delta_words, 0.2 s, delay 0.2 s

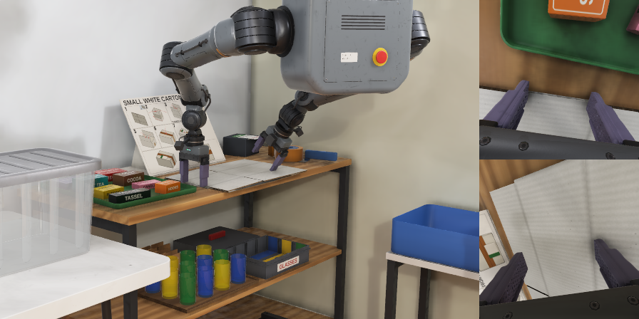R 99 497 2655, -43 82 37, 62 57 -54, 92. L -146 532 2420, 0 100 0, -75 0 66, 80. Base. Camera 551, 0 19 98, 100 -1 0

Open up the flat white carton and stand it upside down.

R right 31 up 7 near 36 tipaway 1 ccw 2 tipleft 1 close 39 L right 16 down 3 near 14 ccw 2 open 1 B500500500
